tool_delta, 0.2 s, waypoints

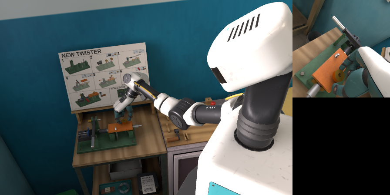R -165 802 918, 0 100 -1, -92 -1 -39, 20, tips 15 22 124, 15 70 125, 6 43 74, -10 40 66, -21 39 60. Base. Camera 911, -4 59 81, 100 7 0

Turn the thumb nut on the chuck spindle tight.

R500501501500500500501t500501500i500501499m500500499r500500500l500500499 B500500500
